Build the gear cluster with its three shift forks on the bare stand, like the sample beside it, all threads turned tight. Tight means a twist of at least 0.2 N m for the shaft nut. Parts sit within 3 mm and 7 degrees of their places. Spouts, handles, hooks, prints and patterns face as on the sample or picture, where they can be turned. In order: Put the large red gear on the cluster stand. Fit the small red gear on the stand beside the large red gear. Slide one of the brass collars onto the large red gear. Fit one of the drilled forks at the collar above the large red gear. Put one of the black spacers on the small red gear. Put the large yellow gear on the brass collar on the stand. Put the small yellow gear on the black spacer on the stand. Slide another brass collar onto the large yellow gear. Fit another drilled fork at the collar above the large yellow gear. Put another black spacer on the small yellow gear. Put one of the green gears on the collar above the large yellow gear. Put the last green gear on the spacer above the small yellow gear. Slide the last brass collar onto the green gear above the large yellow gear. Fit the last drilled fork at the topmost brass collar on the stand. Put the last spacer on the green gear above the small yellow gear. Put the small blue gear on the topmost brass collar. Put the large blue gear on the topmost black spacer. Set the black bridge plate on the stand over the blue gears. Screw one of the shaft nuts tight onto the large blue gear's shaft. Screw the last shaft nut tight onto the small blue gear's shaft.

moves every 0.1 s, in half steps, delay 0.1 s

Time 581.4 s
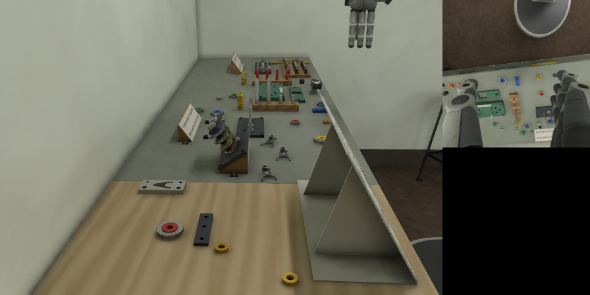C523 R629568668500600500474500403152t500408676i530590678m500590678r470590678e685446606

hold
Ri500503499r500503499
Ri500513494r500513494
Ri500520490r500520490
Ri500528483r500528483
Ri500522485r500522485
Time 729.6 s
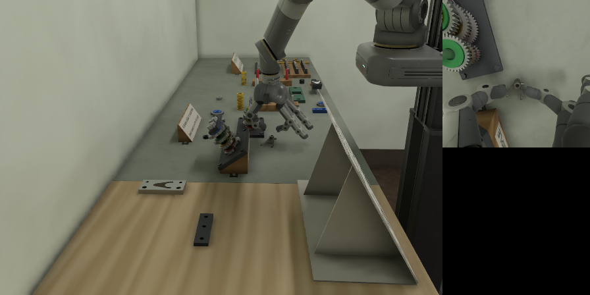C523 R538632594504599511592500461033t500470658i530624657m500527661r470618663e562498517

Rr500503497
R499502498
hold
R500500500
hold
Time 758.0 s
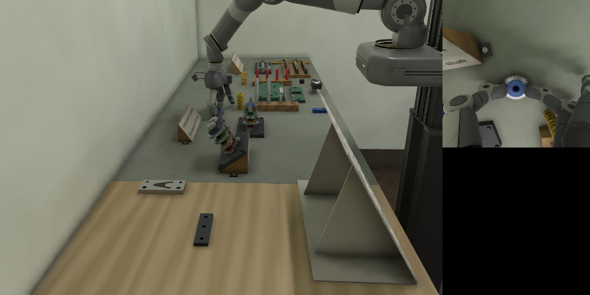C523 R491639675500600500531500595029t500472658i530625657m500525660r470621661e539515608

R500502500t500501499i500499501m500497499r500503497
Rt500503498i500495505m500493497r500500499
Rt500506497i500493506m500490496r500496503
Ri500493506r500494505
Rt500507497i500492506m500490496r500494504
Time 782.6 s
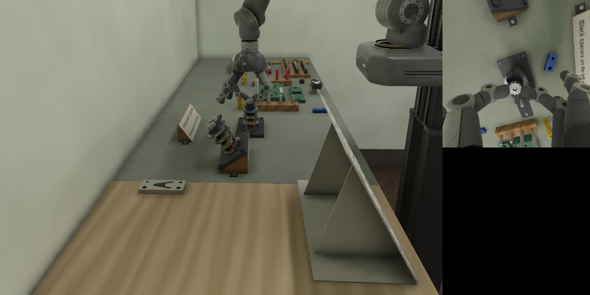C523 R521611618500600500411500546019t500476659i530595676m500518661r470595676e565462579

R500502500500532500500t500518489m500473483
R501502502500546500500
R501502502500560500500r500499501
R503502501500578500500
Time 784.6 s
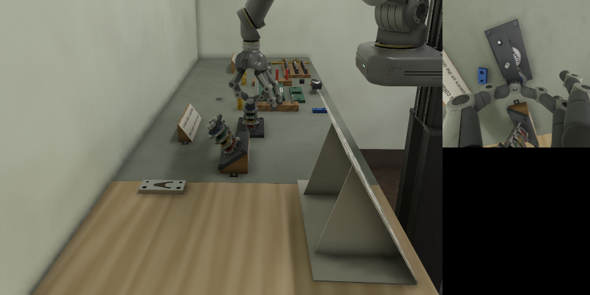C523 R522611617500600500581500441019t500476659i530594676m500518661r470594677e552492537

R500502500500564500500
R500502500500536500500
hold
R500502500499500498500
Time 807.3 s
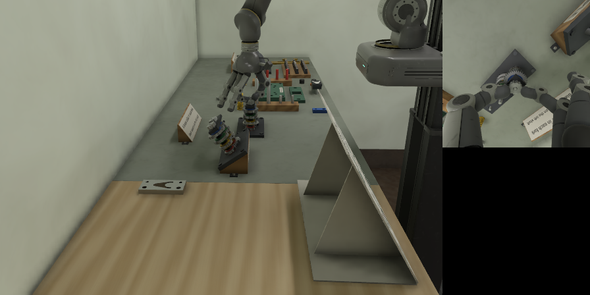C523 R521612617500600500409500459018t500477659i530604672m500518660r470604672e567460587

R501502502500600500500r500495502
R501502502500600500500
R501502502500600500500t500518489i500496501r500497501
R501502502500600500500r500496502e482514453
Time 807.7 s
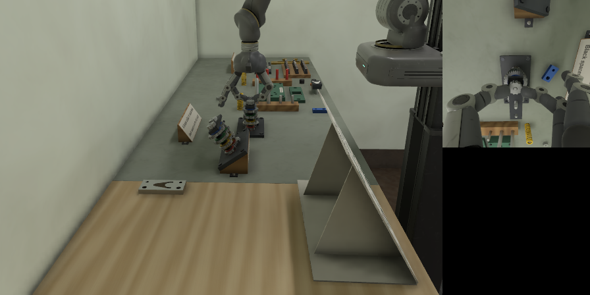C523 R521612618500600500406500535018t500477659i530597675m500518660r470598675e564462579

R501502502502602499500
R501502502502602499500
R501502502500600500500
R503502501500600500500
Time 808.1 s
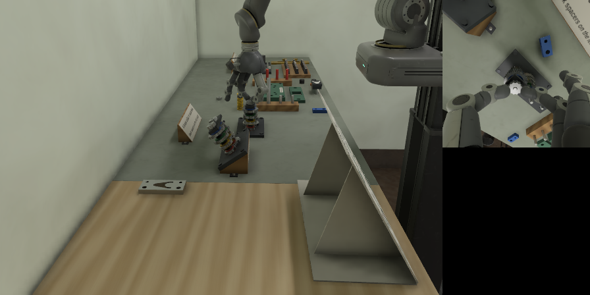C523 R522612618500600500458500591018t500477659i530594676m500518660r470595676e561466569

R502502499502602499500
R502502499500602500500
R502502499500600500500
R502502499500600500500
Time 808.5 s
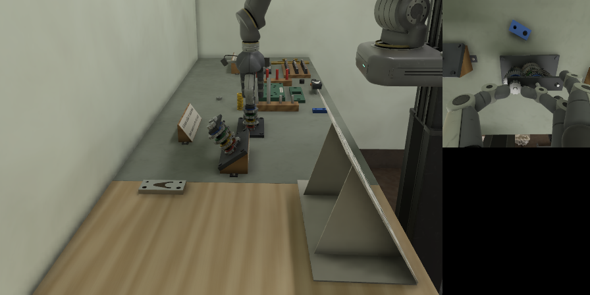C523 R522612618500600500534500594018t500477659i530595676m500518660r470595676e558472559

R502502499500602500500e481542447
R502502499499602498500
R502502499499600498500
R499502498500600500500
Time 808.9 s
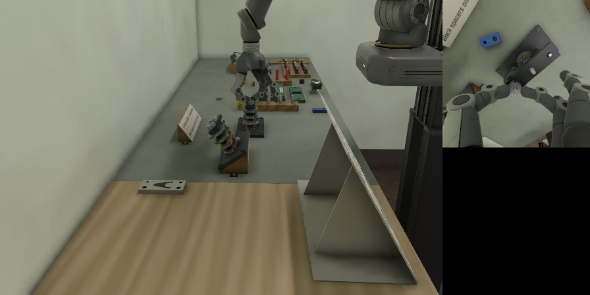C523 R522612618500600500591500542018t500477659i530595676m500518660r470595677e554480548

R499502498500600500500
R499502498500600500500
R499502498500602500500
R499502498500600500500
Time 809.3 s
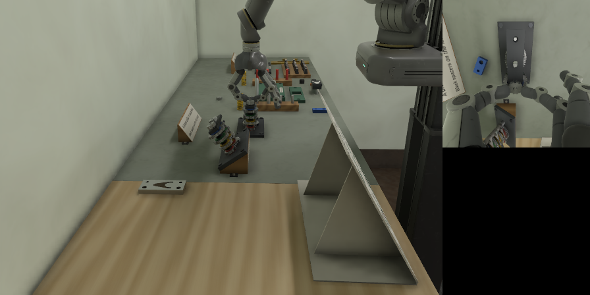C523 R522612617499600500594500467018t500477659i530595676m500518660r470595677e552491538

R499502498499584498500
R500502500499564498500
R500502500500536500500
hold
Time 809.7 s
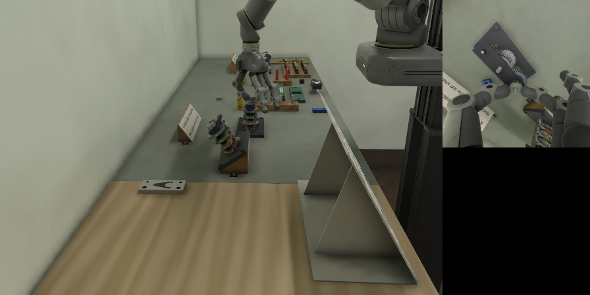C523 R522612617500600500560500420018t500477659i530595676m500518660r470595677e551498534

hold
R500500500t500514492m500480489
R498498501499496498500t500505498m500493497
R499498503500474500500t500499500m500501500
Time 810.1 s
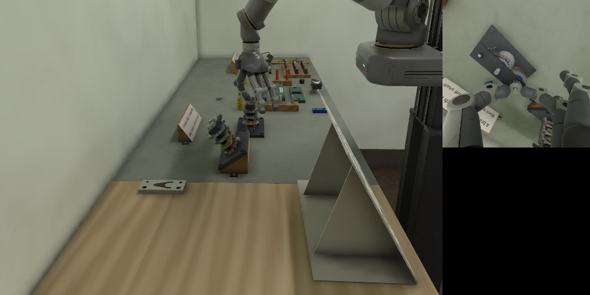C523 R522612617500600500560500420018t500477659i530595676m500518661r470595677e550498534

R501498502500446500500t500497500m500502500e503480514
R501498502500418500500t500496500m500503500
R501500502500400500500t500495500m500504500
R500500500500394500500t500498500i500513493r500515492
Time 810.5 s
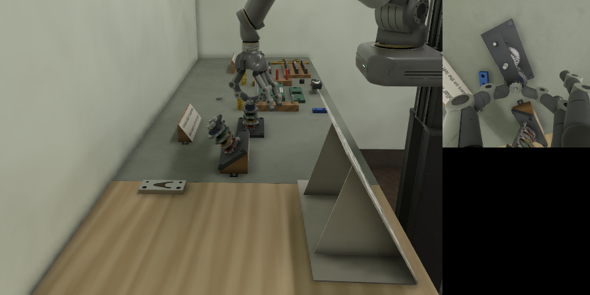C523 R522612617500600500594500466024t500474659i530595676m500521661r470595677e552490539

R501498502500392500500t500500499i500517491r500520488
R500498500500392500500i500522487r500521487
R500500500500394500500t500502499m500500499r500516489
R501500502500394500500i500511492r500511491
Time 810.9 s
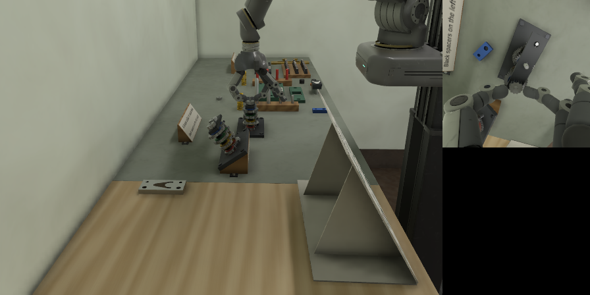C523 R522612617500600500589500546026t500474658i530616664m500523661r470617663e555479549

R501500502500394500500t500501500i500508494r500507494
R498498501500394500500i500506495
R498498501500394500500i500504497r500505496
R500500500500394500500
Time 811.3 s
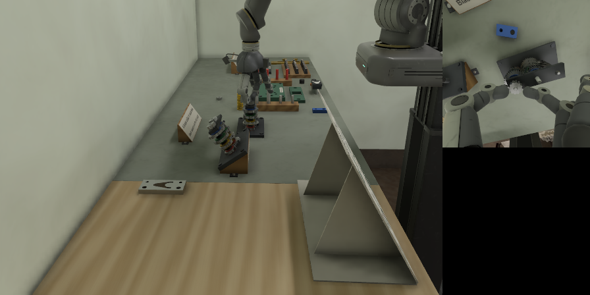C523 R522611618500600500526500596025t500474658i530624657m500523660r470621660e558470561

R500500500500394500500
R500500500500392500500r500501499e514478546
R498498501499392498500
R500500500499394498500
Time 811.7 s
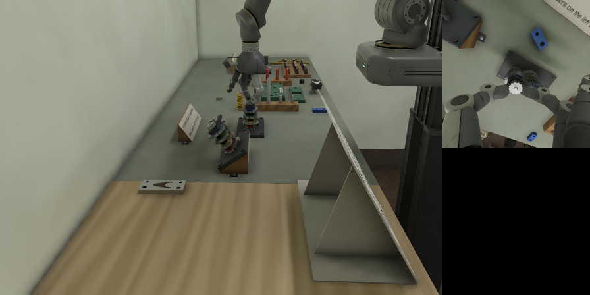C523 R522612618500600500446500584025t500474658i530625657m500523660r470625657e562465571

R500500500498394501500
R500500500498394501500
R500498500500394500500
R499500498500394500500
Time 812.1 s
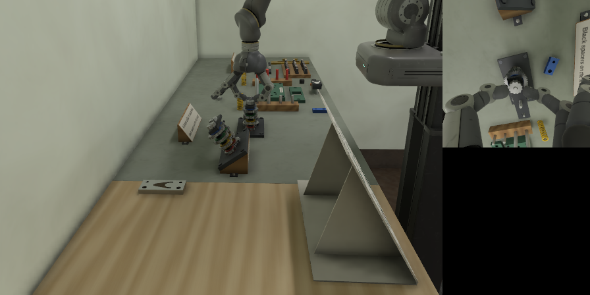C523 R522611618500600500402500517025t500474658i530625657m500523660r470625657e565461582

R499500498500394500500
R502500499500394500500e512494532
R502500499500394500500
R501500497500394500500
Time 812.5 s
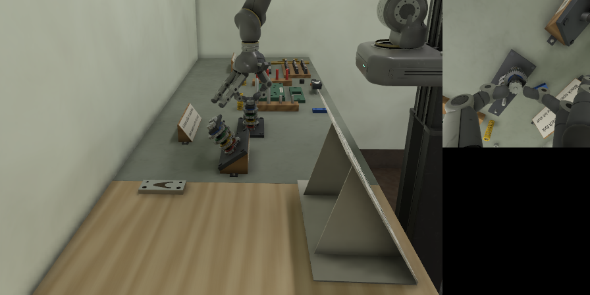C523 R522612617500600500421500439025t500474658i530625657m500523660r470625657e569460590

R500500500500394500500
R501500502500394500500
R500500500500394500500
R502500499500394500500
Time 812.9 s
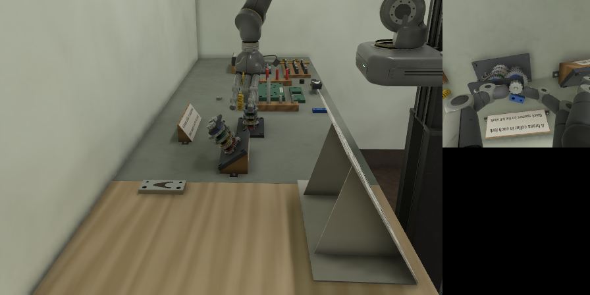C523 R522612617500600500491500400025t500474658i530625657m500523660r470625657e572459599

R502500499500398500500
R500500500500414500500e509502524
R500500500499432498500
R502500499499450498500
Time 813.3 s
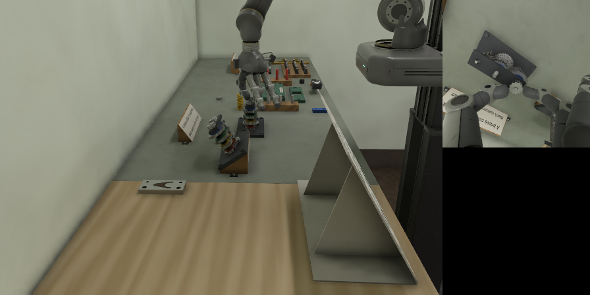C523 R522611617500600500555500417025t500474658i530625657m500523660r470625657e574459605

R503502501500464500500
R502502499500482500500
hold
hold
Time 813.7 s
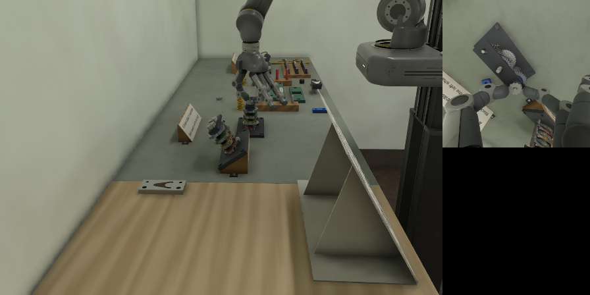C523 R522612617500600500569500427025t500474658i530625657m500523660r470625657e575460607

hold
R501500502500504500500t500504500m500496500
R500502500500506500500t500505500m500495500
R499502498500508500500t500505500
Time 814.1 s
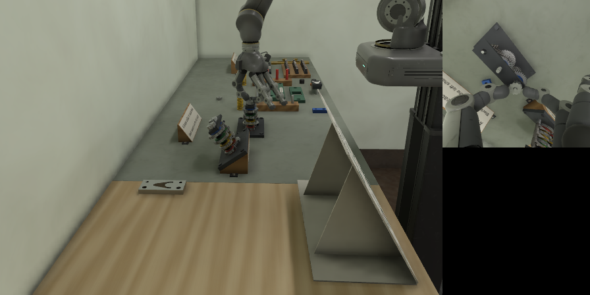C523 R522612617500600500567500425020t500476658i530625657m500520660r470625657e575460607

R501502497500512500500t500499500m500495500
R501500497500532500500t500502498m500496498
R501502497500554500500t500509495i500496503m500486493r500496504
R498502501500576500500t500516491i500493506m500479487r500493506
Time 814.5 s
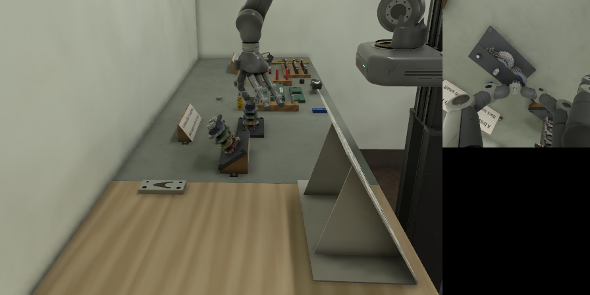C523 R522612617500600500546500411019t500476658i530624658m500518660r470624658e574460605

R498500501500590500500t500517490i500492506m500476485r500493506
R500500500500596500500t500518490i500492506m500475484r500492506
R500500500500598500500i500492506r500492506e485500461
R500500500500598500500t500518490i500492505r500492506
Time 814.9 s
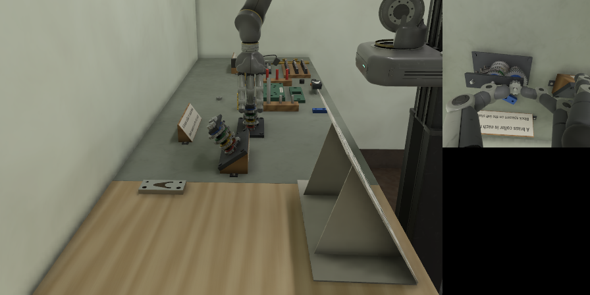C523 R522612617500600500476500403018t500476658i530614665m500518660r470614665e571459597

R500502500500596500500i500492505m500474484r500492505
R500502500500596500500i500492505r500492505
R500502500500596500500i500492505r500494504
R500502500500596500500i500492505r500493504
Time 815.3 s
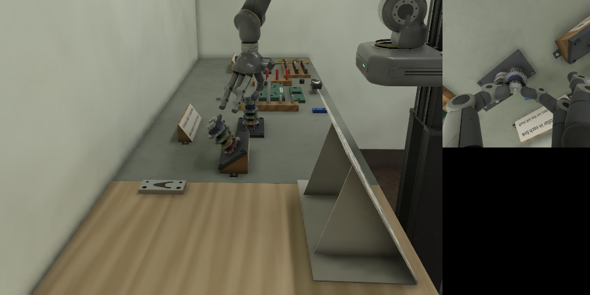C523 R521612617500600500416500445018t500476659i530604672m500518660r470606671e568460590

R500502500500596500500i500492504r500495503
R500502500500598500500r500498501e485508456
R500502500500598500500r500498501
R500502500502596499500i500497501
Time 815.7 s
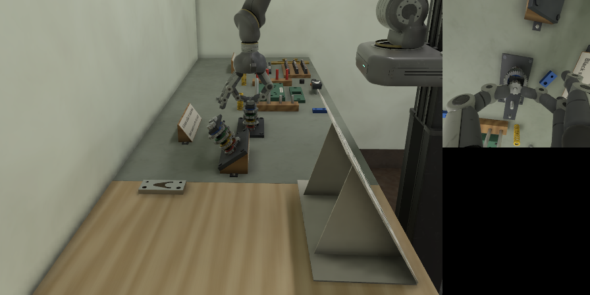C523 R521612618500600500401500517018t500477659i530597675m500518660r470601674e565462582

R500502500502596499500
R500502500500596500500
R500502500500596500500
R500502500500596500500
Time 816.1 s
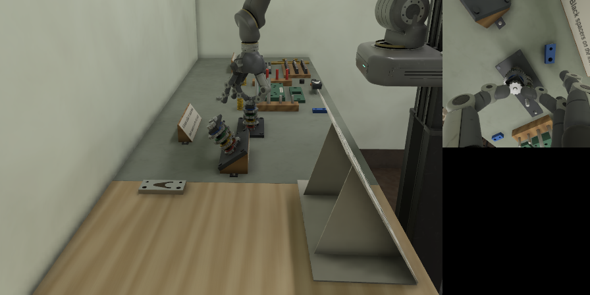C523 R522612618500600499439501579018t500476659i530595676m500518660r470600674e562465573

R502502499502598499500
R502502499502598499500e483524446
R502502499500596500500
R500502500500586500500
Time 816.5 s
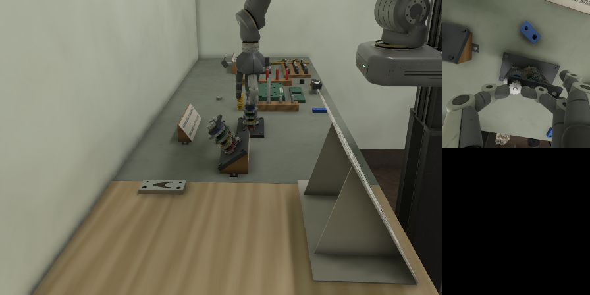C523 R522612618500600500509500600018t500477659i530595676m500518660r470601674e559469563

R500502500500574500500
R504504499499572498500
R504504499497572499500
R504504499498570501500
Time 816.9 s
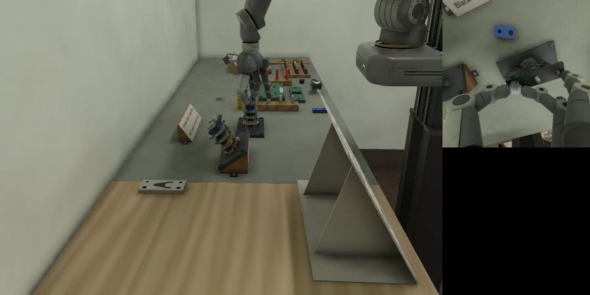C523 R522612618500600501560499580018t500477659i530596675m500519661r470600674e556474555

R502504499498570501500e487532466
R502502499497570499500
R501502497499570498500
R501502497500570500500
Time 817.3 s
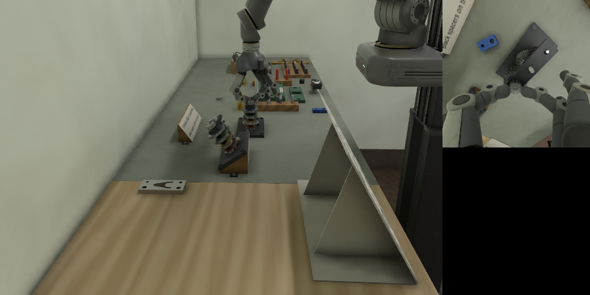C523 R522612618500600500592500539018t500477659i530595676m500519661r470600674e554480548

R502502499500568500500
R502502499500550500500
R500504500500528500500
hold
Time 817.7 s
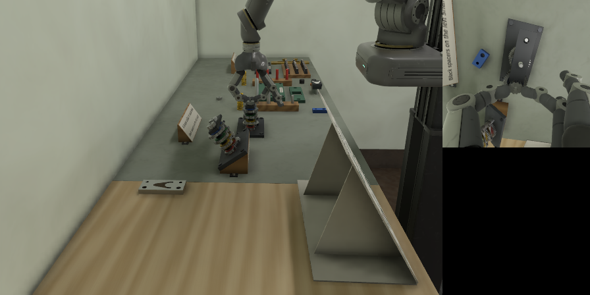C523 R522612617499600500600501502018t500477659i530595676m500518661r470600674e553485543

R500502500499502498500
hold
hold
R500502500500520500500
